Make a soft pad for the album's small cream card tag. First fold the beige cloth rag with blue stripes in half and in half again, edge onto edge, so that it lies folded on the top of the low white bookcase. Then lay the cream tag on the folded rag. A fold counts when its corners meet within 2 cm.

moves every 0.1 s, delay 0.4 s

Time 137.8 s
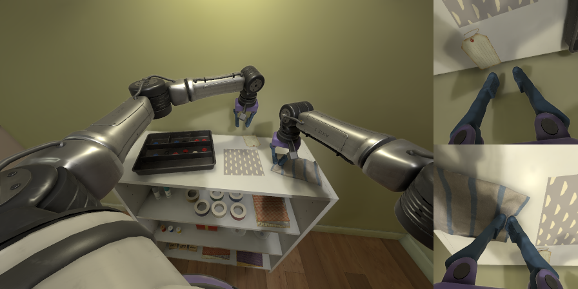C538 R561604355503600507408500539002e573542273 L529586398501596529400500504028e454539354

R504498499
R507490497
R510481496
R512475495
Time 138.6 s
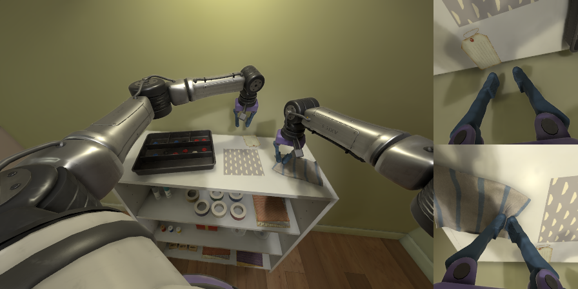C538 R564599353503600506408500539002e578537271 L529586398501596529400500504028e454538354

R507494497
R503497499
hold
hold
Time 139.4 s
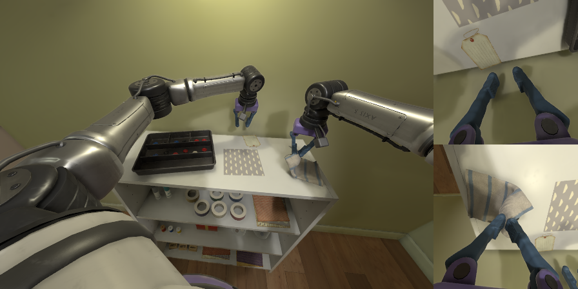C538 R572589350503600506408500539002e585532267 L529586398501596529400500504028e454539354

hold
hold
hold
hold
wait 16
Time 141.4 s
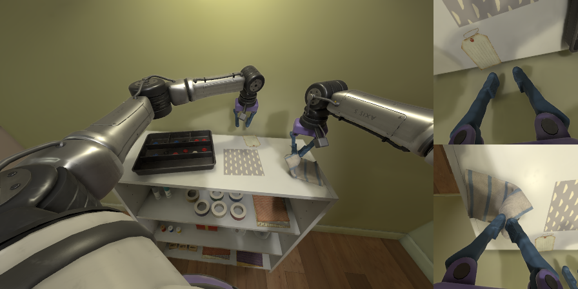C538 R572589350503600506408500539002e585532267 L529586398501596529400500504028e454539354

hold
hold
hold
hold
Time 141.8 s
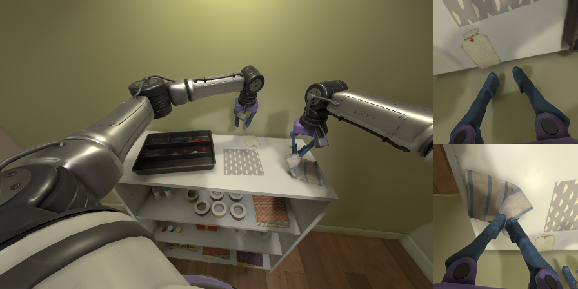C538 R572589350503600506408500539002e585532267 L529586398501596529400500504028e454539354

hold
hold
hold
hold
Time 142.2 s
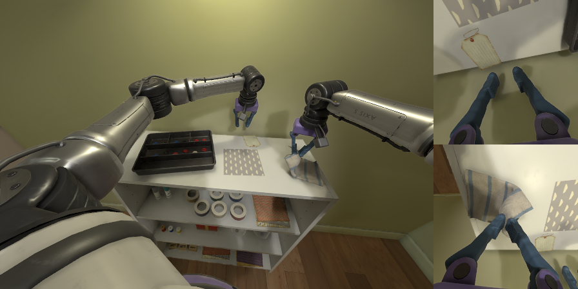C538 R572589350503600506408500539002e585532267 L529586398501596529400500504028e454539354

hold
hold
hold
hold
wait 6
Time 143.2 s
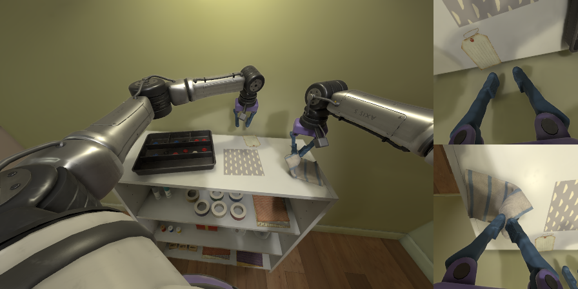C538 R572589350503600506408500539002e585532267 L529586398501596529400500504028e454539354

hold
hold
hold
hold
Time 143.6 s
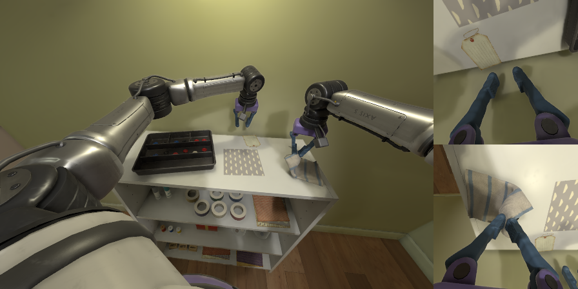C538 R572589350503600506408500539002e585532267 L529586398501596529400500504028e454539354

hold
hold
hold
hold
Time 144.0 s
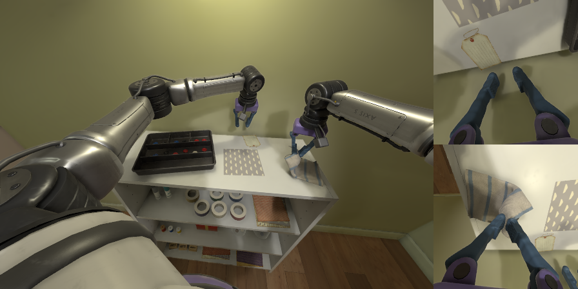C538 R572589350503600506408500539002e585532267 L529586398501596529400500504028e454539354

hold
hold
hold
hold
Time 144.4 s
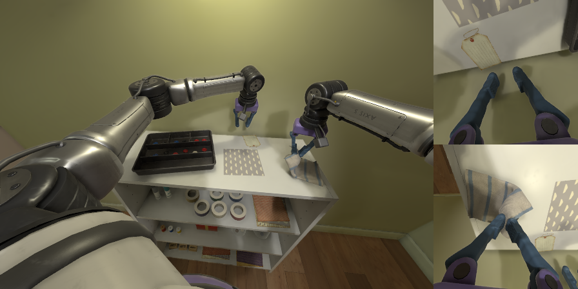C538 R572589350503600506408500539002e585532267 L529586398501596529400500504028e454539354

hold
hold
hold
hold
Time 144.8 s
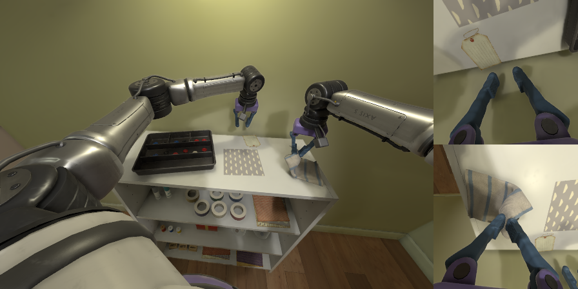C538 R572589350503600506408500539002e585532267 L529586398501596529400500504028e454539354

hold
hold
hold
hold
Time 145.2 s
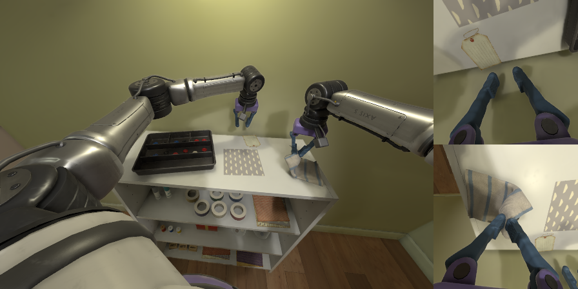C538 R572589350503600506408500539002e585532267 L529586398501596529400500504028e454539354

hold
hold
hold
hold
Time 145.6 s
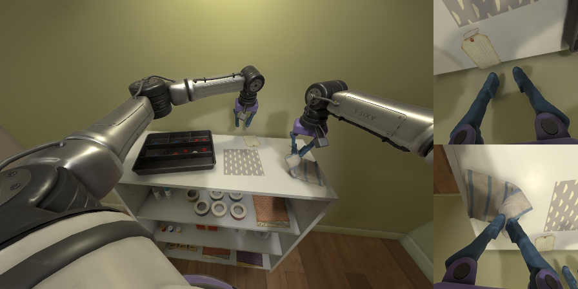C538 R572589350503600506408500539002e585532267 L529586398501596529400500504028e454539354

R509501497502499504500
R519503494504499509500e530501486
R525506491505499513500
R526509491506499515500
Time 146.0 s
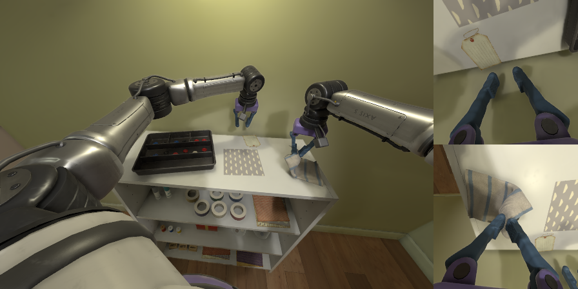C538 R572589350503600506408500539002e585532267 L529586398501596529400500504028e454539354

R524513492506499516500
R520516492505499515500
R516516494504500512500
R512515496504500509500
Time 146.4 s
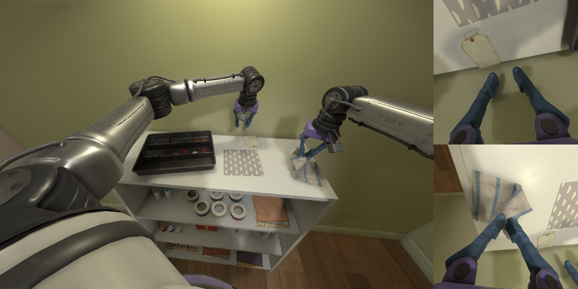C538 R580591347489599513409485538002e600535259 L529587398501596529400500504028e454539354

R508515497503500506500
R506514497502500504500
R503508498
R501503500500500501500
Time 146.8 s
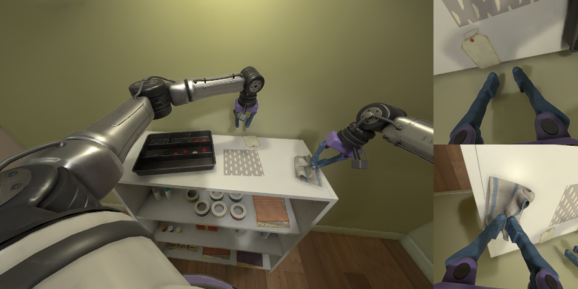C538 R589598343467592521414462534002e609544252 L529587398501596529400500504028e454539354

R500500500
hold
hold
hold
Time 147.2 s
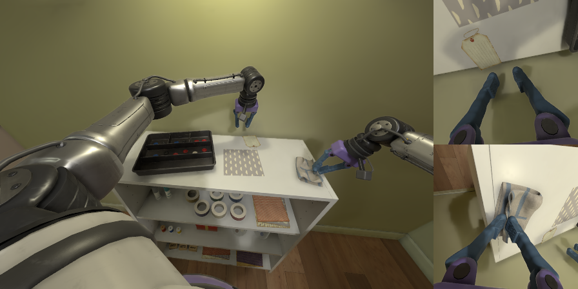C538 R591602343463590522416458534002e610547250 L529587398501596529400500504028e454539354

hold
hold
hold
hold
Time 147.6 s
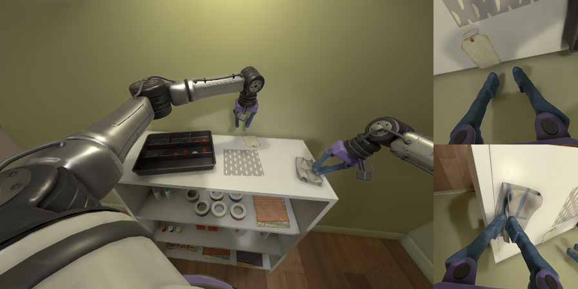C538 R591602343463590522416458534002e610547250 L529587398501596529400500504028e454539354

hold
hold
hold
hold
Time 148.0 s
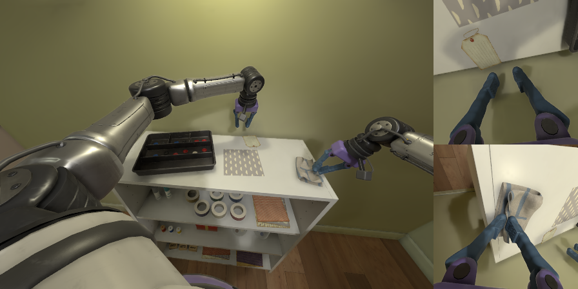C538 R591602343463590522416458534002e610547250 L529587398501596529400500504028e454539354

hold
hold
hold
hold
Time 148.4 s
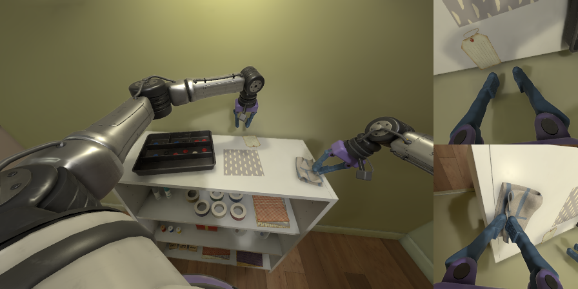C538 R591602343463590522416458534002e610547250 L529587398501596529400500504028e454539354

hold
hold
hold
hold
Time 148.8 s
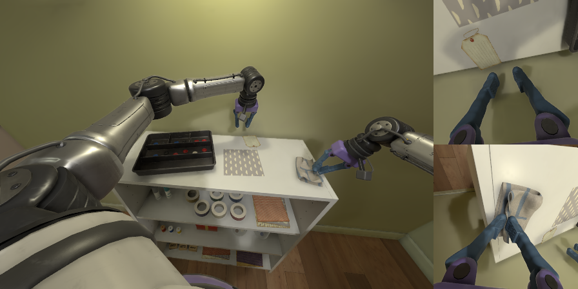C538 R591602343463590522416458534002e610547250 L529587398501596529400500504028e454539354

hold
hold
hold
hold
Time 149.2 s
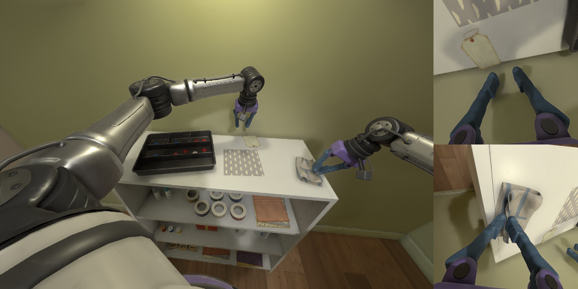C538 R591602343463590522416458534002e610547250 L529587398501596529400500504028e454539354

hold
hold
hold
hold
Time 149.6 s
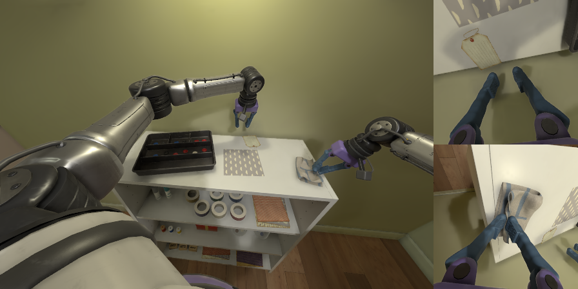C538 R591602343463590522416458534002e610547250 L529587398501596529400500504028e454539354

hold
hold
hold
hold
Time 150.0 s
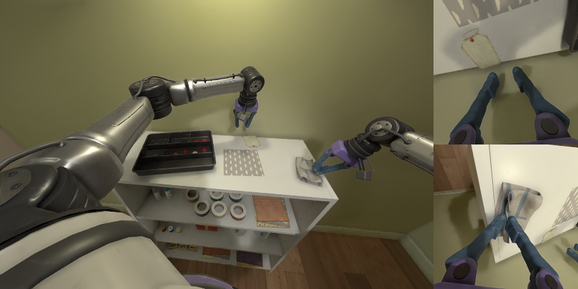C538 R591602343463590522416458534002e610547250 L529587398501596529400500504028e454539354

hold
hold
hold
hold
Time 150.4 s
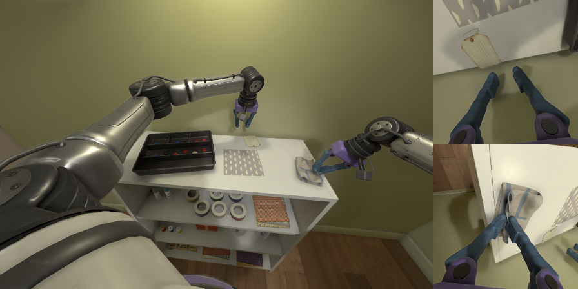C538 R591602343463590522416458534002e610547250 L529587398501596529400500504028e454539354

R500498500500500500518
R500496500500500500538
R500494500
R500492500
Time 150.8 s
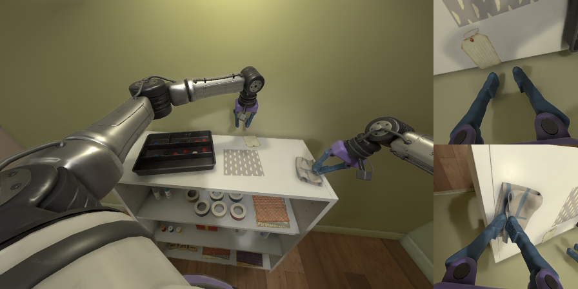C538 R591602343463590522416458534002e610547250 L529587398501596529400500504028e454539354

R500488500500500499500
R500485500499500498495
R498482500497500494500
R495481500496500490486
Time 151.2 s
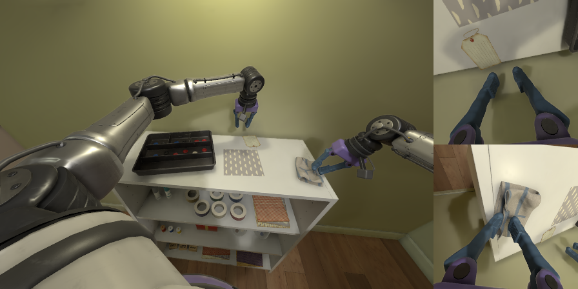C538 R591600343463590522416458534040e610546250 L529587398501596529400500504028e454539354

R492485499495500488500
R492492499495500487494
R494495499496500489500
R495497499497500492500
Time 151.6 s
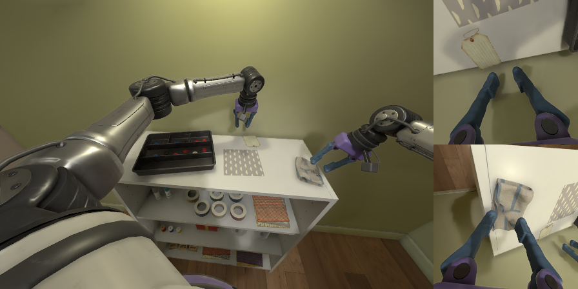C538 R590593343469593520413464535030e609539252 L529587398501596529400500504028e454539354

R497498500498500495500
R499499500
hold
hold
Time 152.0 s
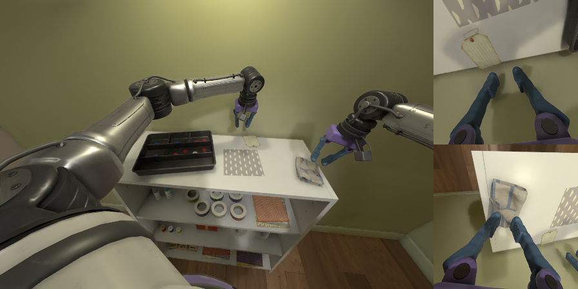C538 R587589342486598513409482537020e604534256 L529587398501596529400500504028e454539354

hold
R491505507499498497480
R483511514499496493500
R476516518499495491500
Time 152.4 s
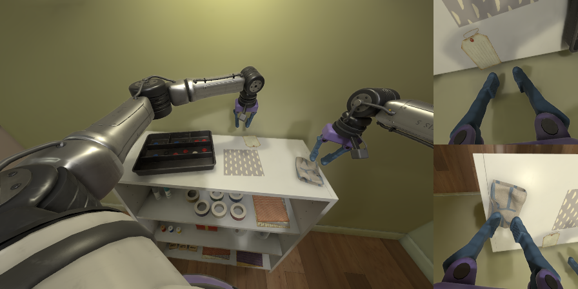C538 R587589342489599512408485537020e604533256 L529587398501596529400500504028e454539354

R476518519499495491500
R484519514499496494500
R495519507500498497500
R505516502
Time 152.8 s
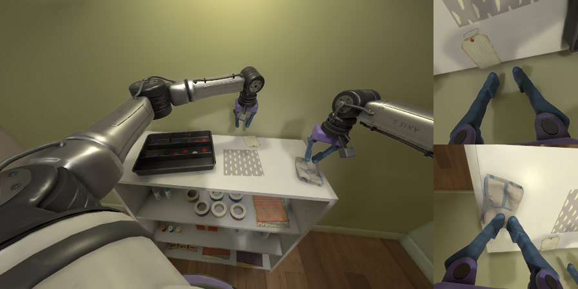C538 R579594348498600510405495532000e595535263 L529587398501596529400500504028e454539354

R512511500
R516506500
R518503500
R518501499
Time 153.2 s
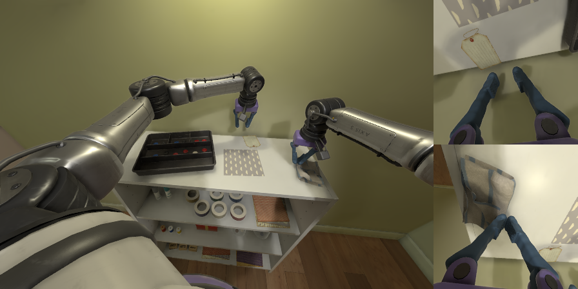C538 R577601351503600509404500529000e587539267 L529587398501596529400500504028e454539354

R518501499
R517501499
R517500499
R518500499
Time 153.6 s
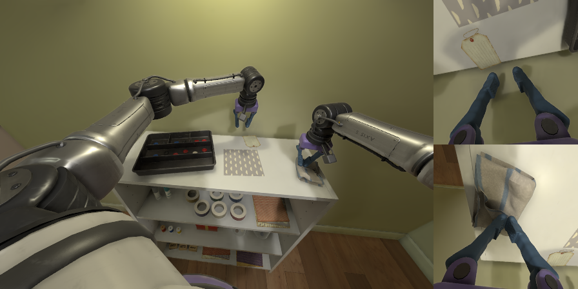C538 R585603351502600509404500529000e589541266 L529587398501596529400500504028e454539354

R518500499
R518499498
R517498498
R516491496
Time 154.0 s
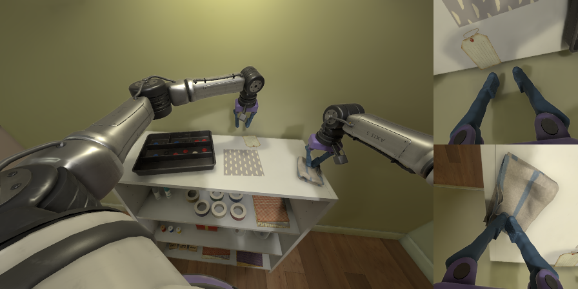C538 R592603351502600509404499529000e590541265 L529587398501596529400500504028e454539354

R514482494500500502500
R511475489500501509500
R506473485501502515500
R505475485501502515500
